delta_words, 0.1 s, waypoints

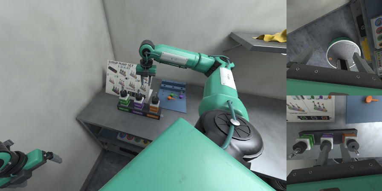R 18 373 494, 0 100 1, 99 0 -15, 33. L -422 509 64, 0 100 0, 77 0 64, 110. Base. Head -40 44. Camera 628, 0 70 72, 100 0 0

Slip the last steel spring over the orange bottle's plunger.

R right 100 down 30 away 50 ccw 1 L right 1 tipaway 0 B501500501 E501500
